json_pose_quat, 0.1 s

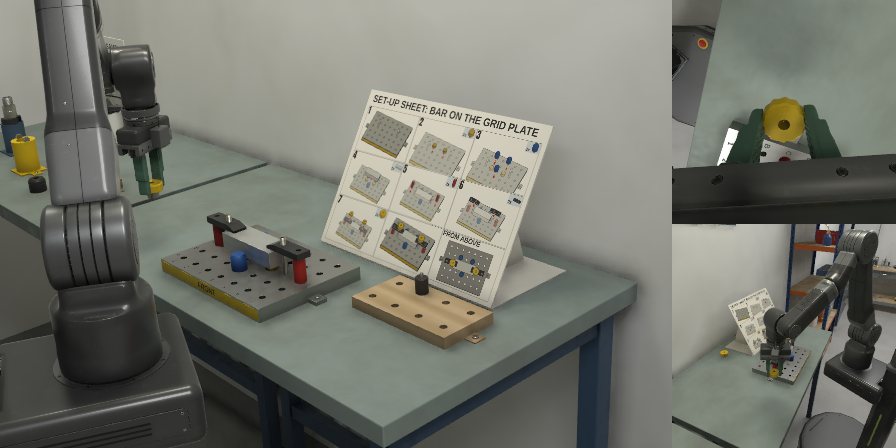R 183 474 989, 0 0 -100, 63 78 0, 36. Camera 66 -1233 1547, 25 90 -37, 95 -29 -7
{"arm": {"position": [0.183, 0.474, 0.989], "rotation": [0.001, -0.334, -0.943, -0.001], "gripper": 0.036}}

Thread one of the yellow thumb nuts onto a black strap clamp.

{"arm": {"position": [0.220, 0.433, 0.997], "rotation": [0.001, -0.234, -0.972, -0.001], "gripper": 0.000}}
